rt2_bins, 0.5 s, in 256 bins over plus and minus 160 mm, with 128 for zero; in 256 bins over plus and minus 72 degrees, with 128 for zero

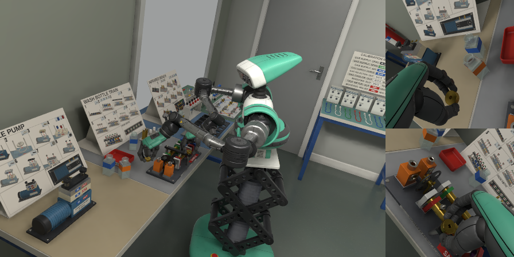R 337 118 96, 1 0 -100, 100 10 1, 25, tips 14 26 125, 22 66 125, 6 67 126, -10 43 56, -22 41 51. L 501 333 136, 0 0 -100, -87 -49 0, 18, tips 14 -30 124, 24 -63 125, 6 -63 125, -10 -43 56, -22 -42 51. Base. Camera 255 1543 882, 5 -91 -42, -98 -14 17

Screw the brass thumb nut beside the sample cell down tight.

0 128 127 128 127 128 228 185 128 128 128 129 129 128 128 128 128 128 127 133 128 127 130 128 128 128 128 128 128 247 128 128 128 128 128 128 128 128 128 128 128 128 128 128 128 128 128 128
